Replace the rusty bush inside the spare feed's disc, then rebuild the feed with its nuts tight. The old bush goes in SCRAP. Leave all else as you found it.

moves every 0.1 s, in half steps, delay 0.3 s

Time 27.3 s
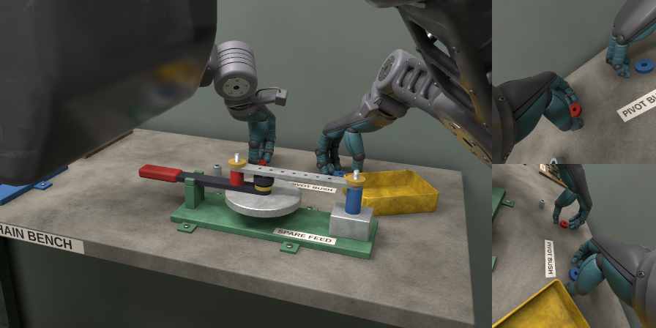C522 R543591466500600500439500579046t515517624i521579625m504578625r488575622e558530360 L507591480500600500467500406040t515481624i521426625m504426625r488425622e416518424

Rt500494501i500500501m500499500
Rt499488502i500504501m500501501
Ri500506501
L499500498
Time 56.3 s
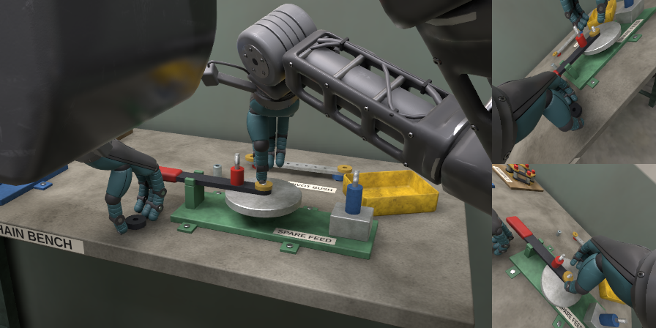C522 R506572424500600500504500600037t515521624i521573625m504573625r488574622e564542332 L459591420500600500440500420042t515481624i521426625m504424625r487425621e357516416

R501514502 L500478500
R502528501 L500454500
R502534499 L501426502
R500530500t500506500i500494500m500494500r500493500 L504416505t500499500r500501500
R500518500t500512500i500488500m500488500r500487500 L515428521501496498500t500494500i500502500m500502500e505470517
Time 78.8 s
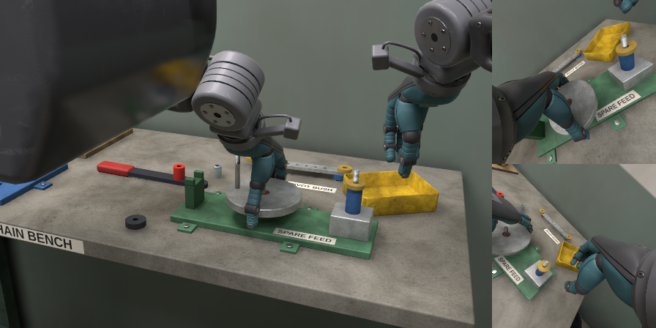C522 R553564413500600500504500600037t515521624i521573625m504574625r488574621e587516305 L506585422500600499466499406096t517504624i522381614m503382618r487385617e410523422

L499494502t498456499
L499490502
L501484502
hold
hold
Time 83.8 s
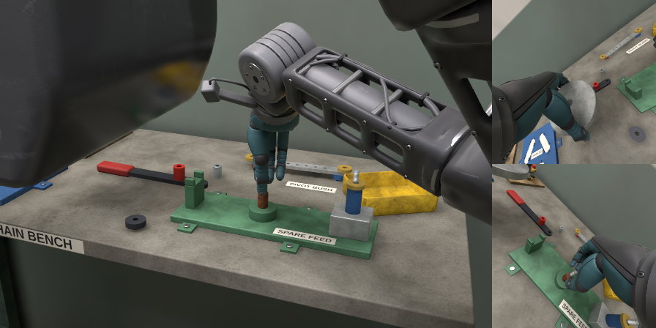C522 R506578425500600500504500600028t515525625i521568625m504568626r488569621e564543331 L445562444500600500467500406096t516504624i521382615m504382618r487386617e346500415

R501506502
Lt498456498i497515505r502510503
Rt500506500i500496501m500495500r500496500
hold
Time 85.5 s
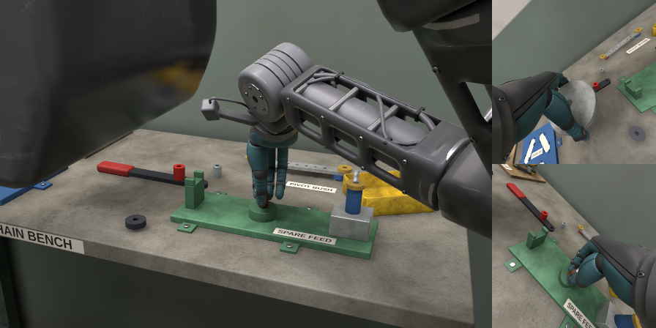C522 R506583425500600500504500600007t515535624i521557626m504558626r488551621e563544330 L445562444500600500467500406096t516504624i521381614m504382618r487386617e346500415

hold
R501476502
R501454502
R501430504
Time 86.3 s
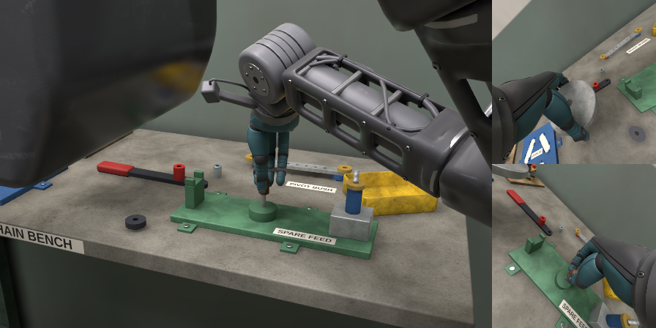C522 R506577425500600500504500600008t515535624i521557626m504558625r488551621e563543332 L445562444500600500467500406096t516504624i521381614m504382618r487385618e346500415

R562506525500522500500i500495498
R583522533500528500500e515488489
R595526538500532500500t500509497e516488491
R599528539500532500500
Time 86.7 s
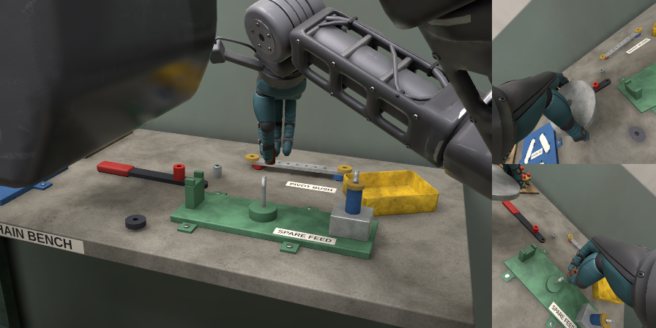C522 R509565426500600500507500600007t515535624i521557626m504558625r488551621e565541335 L445562444500600500467500406096t516504624i521381614m504382618r487386618e346500415

R599530539502532499500
R599530539501532498500
R599528539499532498500
R596526540500532500500
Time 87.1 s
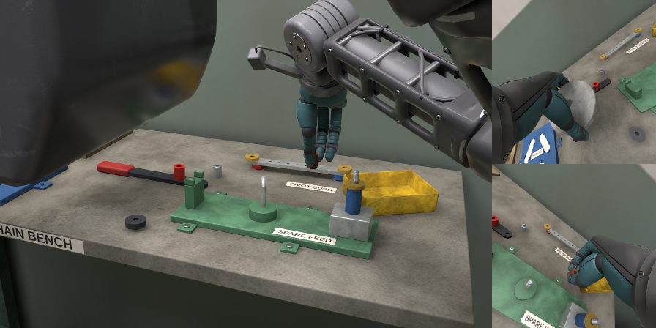C522 R527570433499600500528500596007t515535624i522557625m504558625r488551621e567539333 L445562444500600500467500406096t516504624i521381614m504382618r487385618e346500415

R591526537500530500500t500511496i499494498m500495498
R572522531502524499500t500512496i499493498 Li498513505r503510503
R553514522502518499500
R528506510
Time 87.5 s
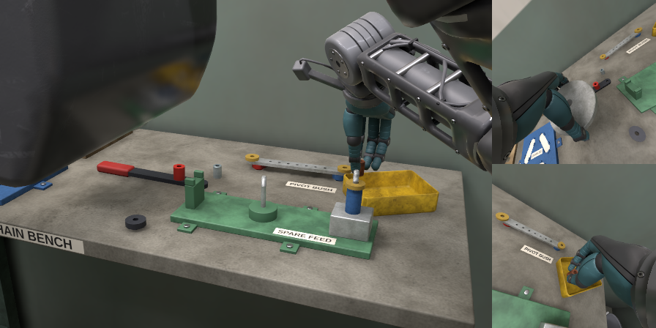C522 R548576441500600500549501587007t515535624i522557625m504558625r488551621e567538334 L445562444500600500467500406096t516504624i521381614m504382618r487385618e346500415

R510502505
Rt500508497i499495498
hold
Rm500496498
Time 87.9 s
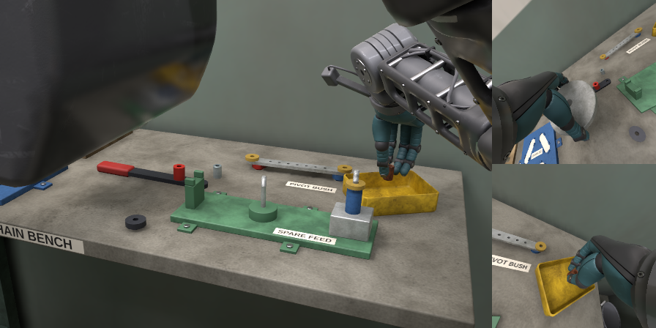C522 R559579445499600500560500580007t515536624i521557626m504559625r488551621e567538336 L445562444500600500467500406096t516504624i521381614m504382618r487385618e346500415

hold
hold
R502520501500502500500
R504540501500504500500
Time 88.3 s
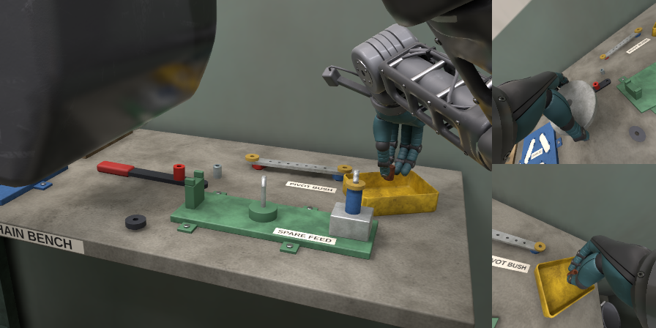C522 R559579445500600500560500580007t515535624i521557625m504558625r488551621e567538337 L445562444500600500467500406096t516504624i521381614m504382618r487385618e346500415

R502550499e493508498
R500540500t500507499i500496499m500497499
R501522502t500502500i500499500m500499500 Lt497458499i498512505
Rt500499500i500501500m500501500r500501500
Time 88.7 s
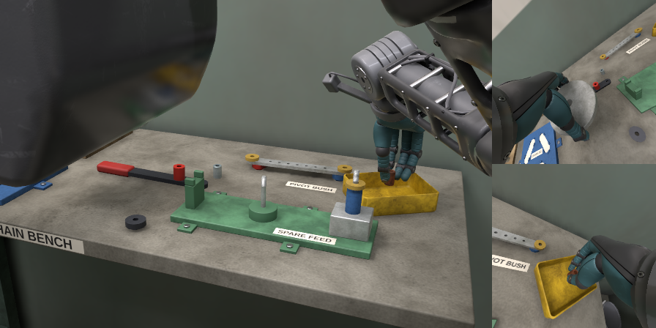C522 R560583445500600500561500580007t515535624i521557625m504558625r488551621e566539336 L445562444500600500467500406096t516504624i521381614m504382618r487385618e346500415

Rt500497500i500503500m500503500r500504500
R501500502t500495500i500505500m500505500r500506500
Rt500491500i500511500m500510500r500512500
Rt500494500i500508500m500507500r500511500
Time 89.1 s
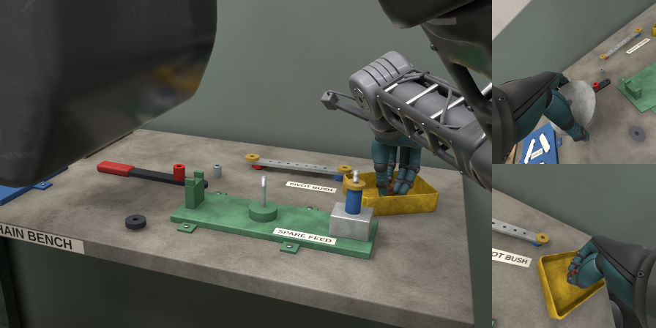C522 R559588445500600500561500579009t515534624i521558626m503559626r488551621e565540336 L445562444500600500467500406096t515504624i521381615m504382618r487385618e346500415

Rr500511500
hold
Rm501500500
Lt498458499i497511504r502510503
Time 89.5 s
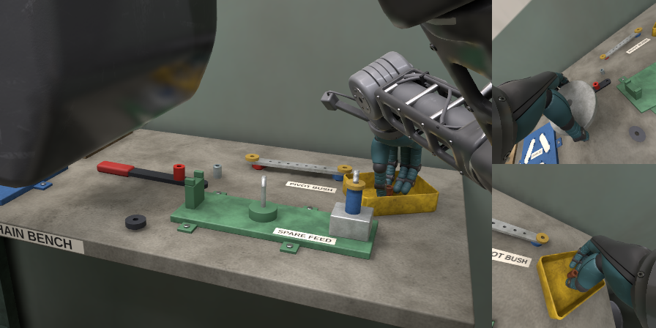C522 R560588445500600500561500579026t515526624i521567626m503568625r488563621e565540336 L445562444500600500467500406096t515504624i522381615m504382618r487385618e346500415

hold
hold
R499476502
R493454504
R474450512500494500500
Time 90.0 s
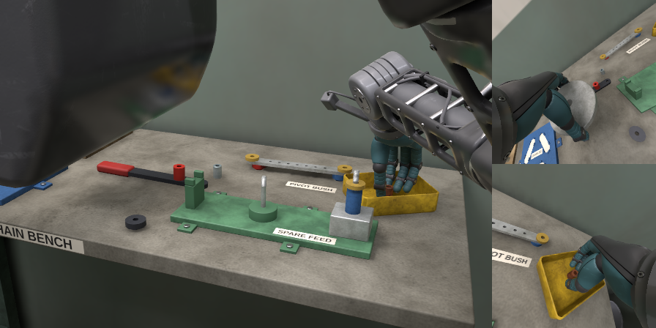C522 R560588445500600500561500579028t515526624i521568626m504568625r488569621e565540336 L445562444500600500467500406096t515504624i521381615m504382618r487386618e346500415

R447466518500488500500
R416482527500480500500
R399492533500476500500
R390500537500474500500e465504544
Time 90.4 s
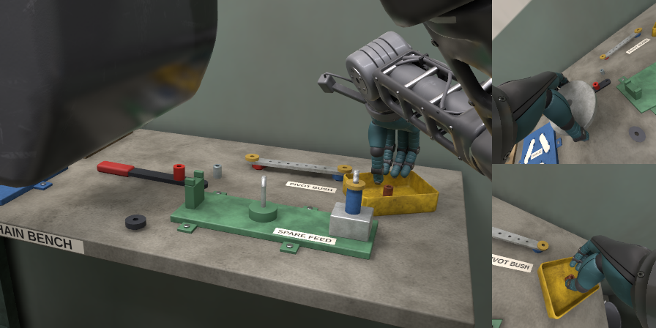C522 R556581446500600500559500581028t515526624i521568626m504568625r488569621e565539337 L446562444500600500467500406096t515504624i521381615m504382618r487386618e346500415

R388498538500472500500
R388498538500472500500
R388498538500472500500
R390500535500474500500
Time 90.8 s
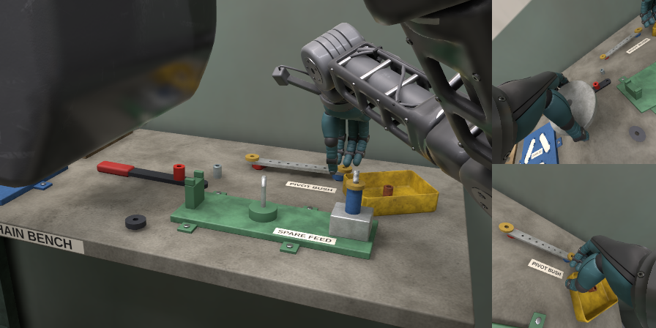C522 R536580453500600500545500589028t515526624i521568626m504568625r488569621e560540345 L445562444500600500467500406096t515504624i521381615m504382618r487386618e346500415

R390498535500474500500
R390500537501474502500
R390498537501472502500e448488549 Lt499458499i498511504m501519504
R397500533500474500500e453486544
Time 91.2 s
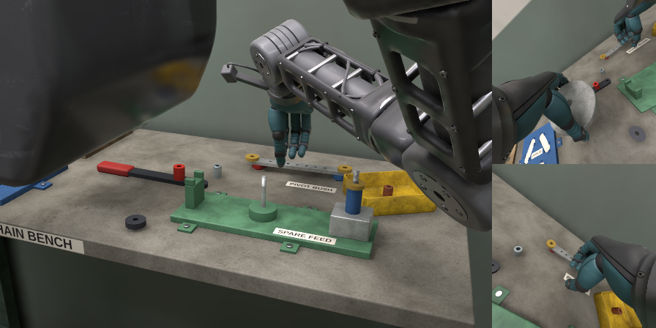C522 R514580460500600500527500596028t515526624i521568626m504568625r488569621e550540354 L445562444500600500467500406096t515504624i521381615m504382618r487386618e346500415

R413502529502476499500e455486537
R439516520502484501500
R466526512
R487522506
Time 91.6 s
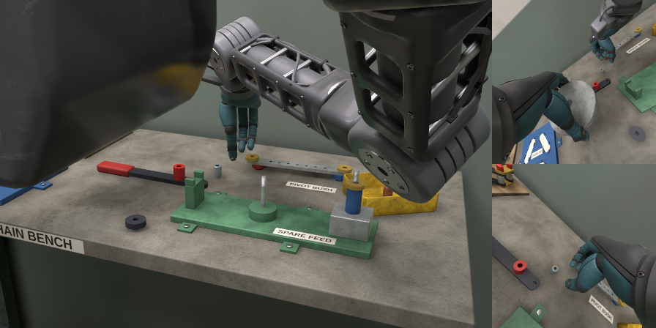C522 R493580467500600499509501600028t515526624i521568626m504568625r488569621e539538364 L445562444500600500467500406096t515504624i521381615m503382619r487386618e346500415

R496508501500500500500
hold
hold
R501500502
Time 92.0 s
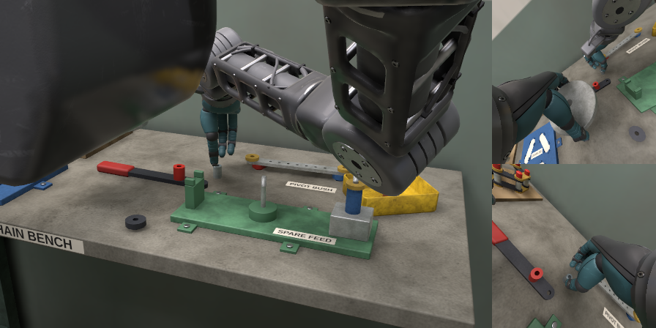C522 R486584469500600500504500600027t515526624i521568626m504568625r488569621e533538367 L445562444500600500467500406096t515504624i521381615m503382619r487386618e346500415

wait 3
R500512500
R501526498
R501534498
R500528500
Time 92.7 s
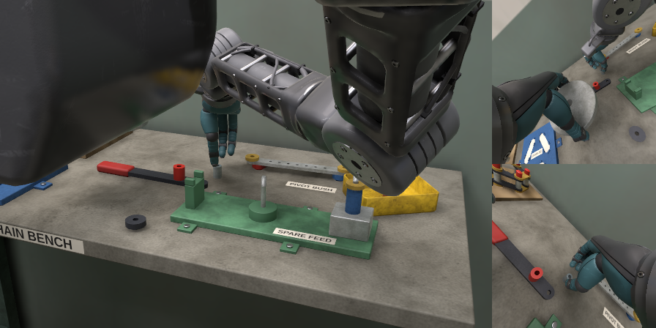C522 R486584469500600500504500600027t515526624i521568626m504568625r488569621e533538367 L445562444500600500467500406096t515504624i521381615m503382619r487386618e346500415

R501516502
hold
hold
Rt500505500i500494500m500495500r500496500
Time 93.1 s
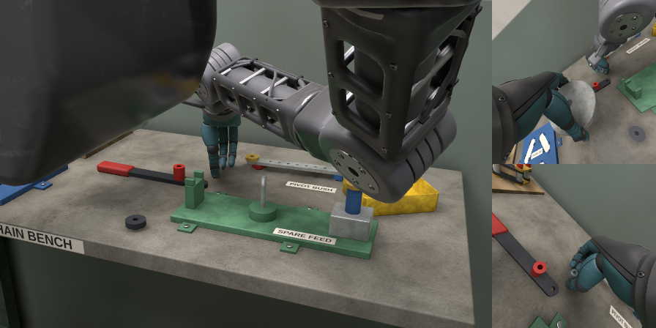C522 R486590468500600500504500600027t515526624i521568626m504568625r488569621e532539366 L445562444500600500467500406096t515504624i521381615m503382619r487386618e346500415

hold
Rt500505500i500494500m500495500r500496500
Rt500504500i500494500m500494500r500496500
Rt500504500i500494500m500495500r500496500
R499500502t500504500i500493500m500494500r500496500
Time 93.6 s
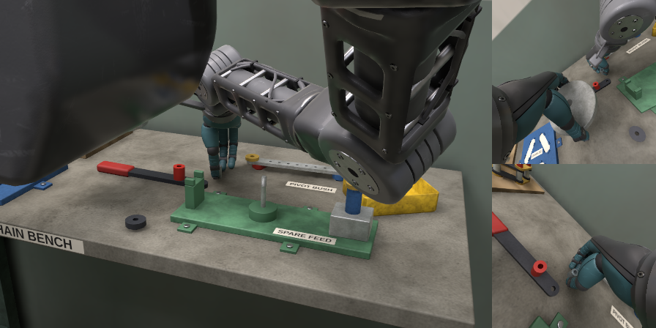C522 R486590468500600500504500600019t515530624i521563626m504564626r488566621e532540365 L445562444500600500467500406096t515504624i521381615m503382619r487386618e346500415

Rt500505500i500493500m500494500r500496500
Rt500502499i500497499m500499499r500493500
Rt501507498i499496498m500499499r500491500
Rt501513496i499495497m500498498
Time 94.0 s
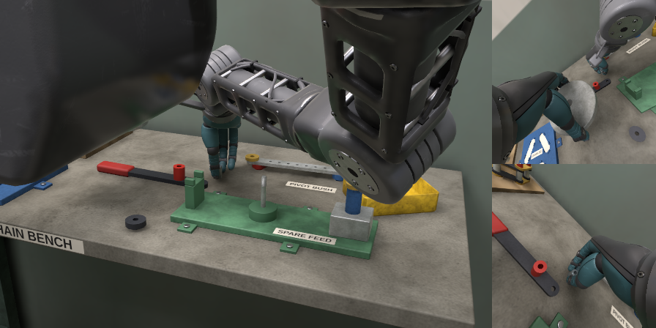C522 R486590468500600500504500600010t515533625i521557626m504558626r488561621e532540365 L445562444500600500467500406096t515504624i521381615m503382619r487386618e346500415

Rt502514495i499493497m500496498
Rt501513496
Ri500491497m500494498r500499500
hold
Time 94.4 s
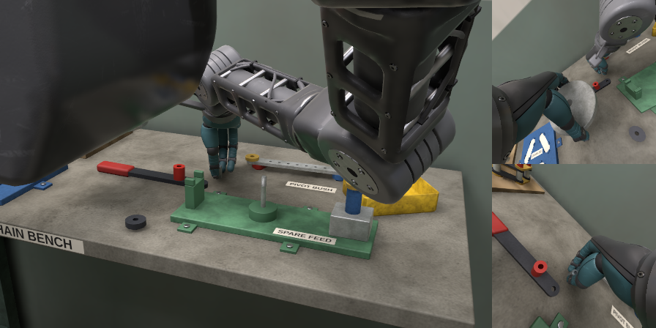C522 R486590468500600500504500600007t515534624i521556626m504558626r488552621e532540366 L445562444500600500467500406096t515504624i521381615m503382619r487386618e346500415

hold
hold
R501476502
R501452498
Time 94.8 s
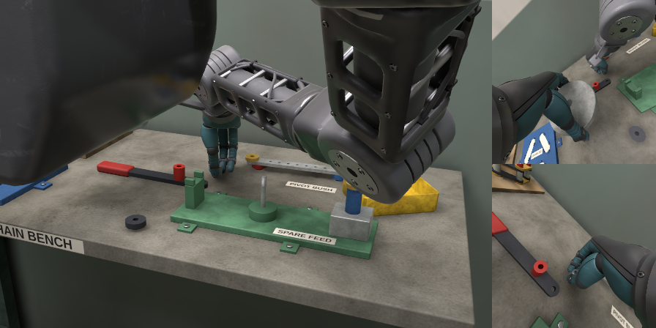C522 R486590468500600500504500600006t515535624i522555625m504558626r488551621e532540366 L445562444500600500467500406096t515504624i521381615m503382619r487386618e346500415

R510438484
R519444465
R531452436e560508463
R539458415
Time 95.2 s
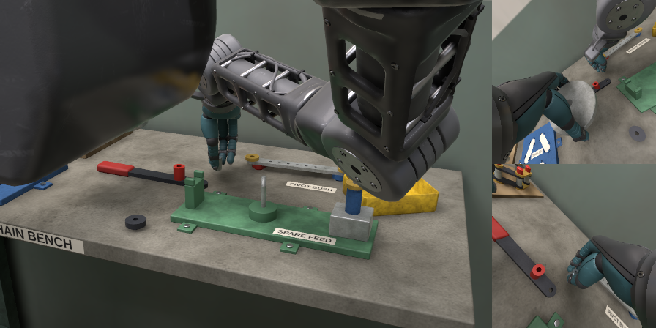C522 R486584468500600500504500600006t515535624i522554625m503558626r488551621e533539366 L445562444500600500467500406096t515504624i521381615m503382619r487386618e346500415

R546464405
R546464403
R546464403
R546462405
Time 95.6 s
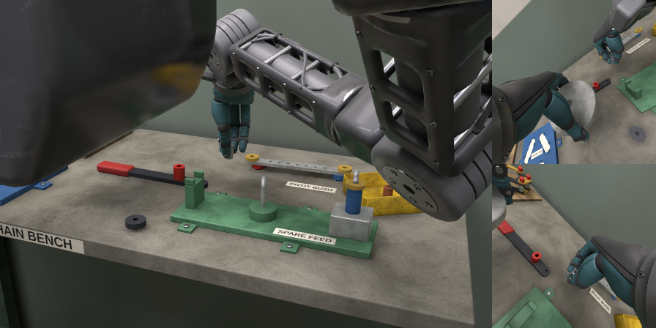C522 R493575454500600501504499600006t515535624i522554625m503558626r488551621e544541359 L445562444500600500467500406096t515504624i521381615m503382619r487386618e346500415

R542468412
R536478424
R525500451
R513518473
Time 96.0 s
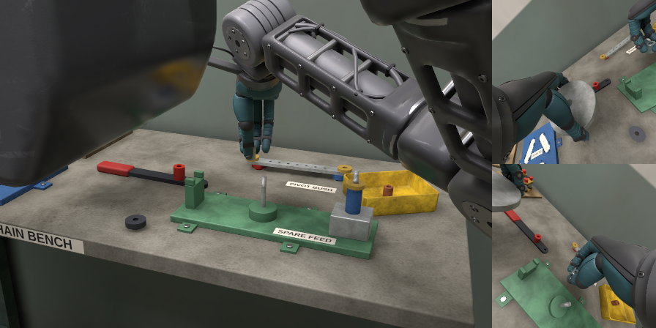C522 R502567435500600501504499600006t515535624i522554625m503558626r488551621e557542344 L445562444500600500467500406096t515504624i521381615m503382619r487386618e346500415

R504520493
hold
R501500502i498493498m501494497
hold
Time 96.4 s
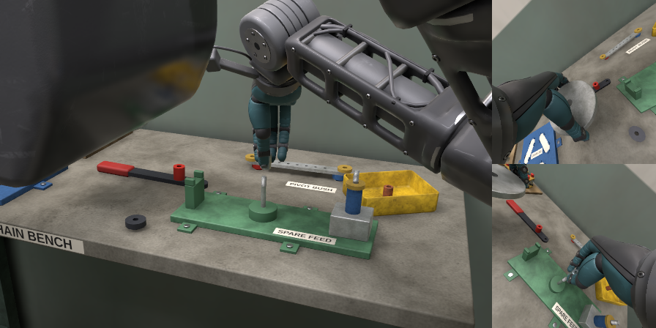C522 R506568425500600500504500600006t515535624i522554625m503558626r488551621e564541334 L445562444500600500467500406096t515504624i521381615m503382619r487386618e346500415

hold
hold
R501502502
R501508502
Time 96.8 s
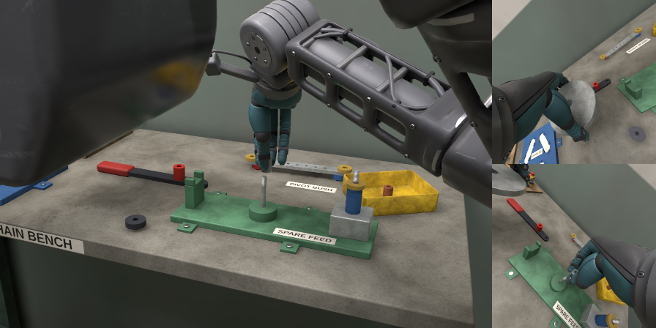C522 R506569425500600500504500600006t515535624i521555626m504558626r488551621e564541334 L445562444500600500467500406096t515504624i521381615m503382619r487386618e346500415

R501512502
R501510502
R501506502
R501506502
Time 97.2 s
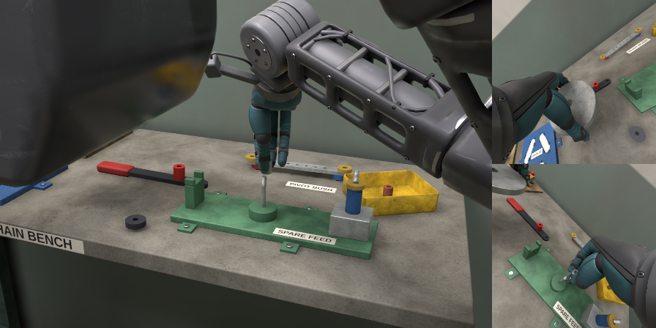C522 R506569425500600500504500600006t515535624i521555626m504558626r488551621e564542333 L445562444500600500467500406096t515504624i521381615m503382619r487386618e346500415

R501506502
R501500502
hold
hold
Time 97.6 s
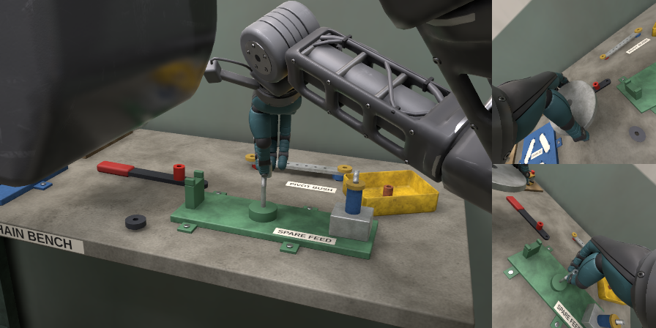C522 R507571425500600500504500600006t515535624i521555626m504558625r488551621e564542333 L445562444500600500467500406096t515504624i521381615m503382619r487386618e346500415

R498500501
hold
hold
R501494502
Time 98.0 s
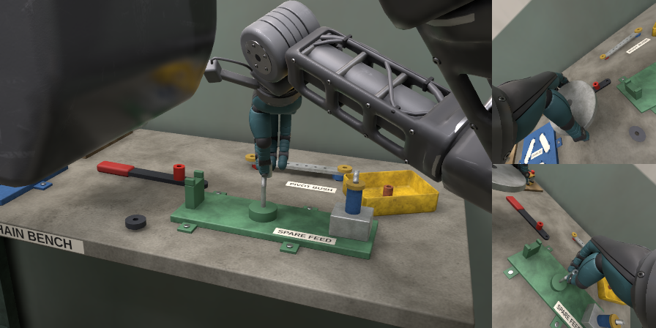C522 R507571425500600500504500600006t515534624i521555626m504558625r488551621e564542333 L445562444500600500467500406096t515504624i521381615m503382619r487386618e346500415

R501490502
hold
hold
hold
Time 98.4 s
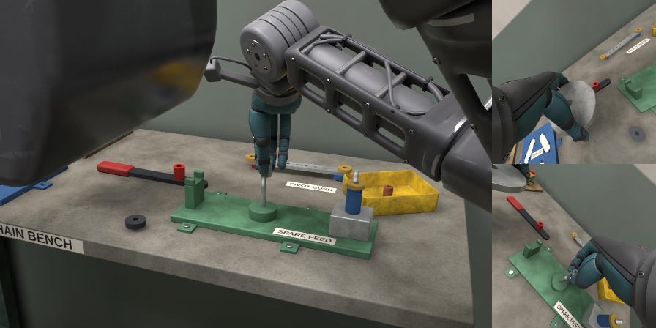C522 R506570425500600500504500600006t515534624i521555626m504558625r488551621e564542333 L445562444500600500467500406096t515504624i521381615m503382619r487386618e346500415

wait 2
R497500503
R493500504
R493500504t500513496i500493497
R497502503
R500504500
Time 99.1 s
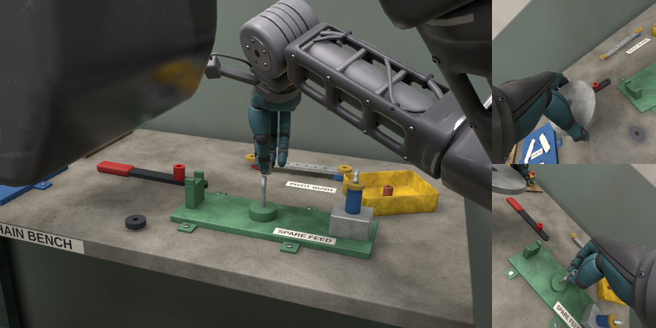C522 R506570425500600500504500600006t515534624i521555626m504558625r488551621e564542333 L445562444500600500467500406096t515504624i521381615m503382619r487386618e346500415

R500506500
hold
R501504502
R501506502
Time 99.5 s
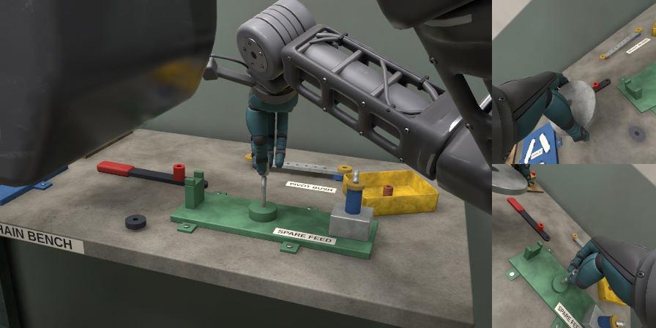C522 R505570425500600500504500600006t514535624i521554625m504558626r488551621e563542334 L445562444500600500467500406096t515504624i521381615m503382619r487386618e346500415

R501508502 Lm500519503r502509503
R499506502
R499502502
R499500502
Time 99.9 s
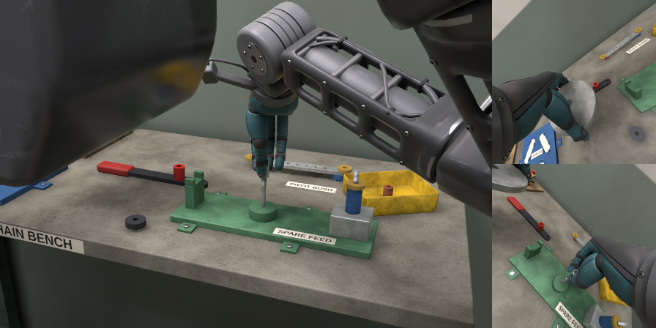C522 R506571425500600500504500600006t514535624i521554625m504558626r488551621e563542333 L445562444500600500467500406096t515504624i521381615m503382619r487386618e346500415

hold
hold
R499514502
R499528502
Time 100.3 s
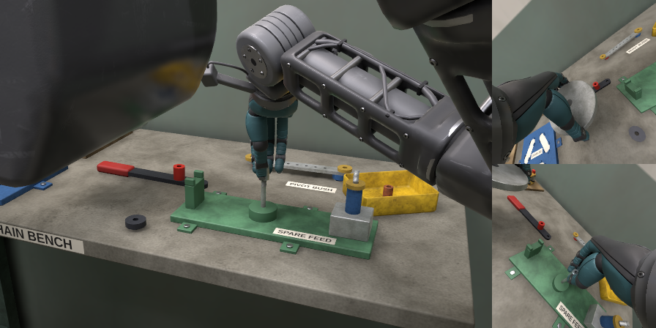C522 R505572425500600500504500600006t514535624i521554625m504558626r488551621e563543333 L445562444500600500467500406096t515504624i521381615m503382619r486386618e346500415

R499540502
R499540502
R499536502
R499532502t502510497i499496499m500495498
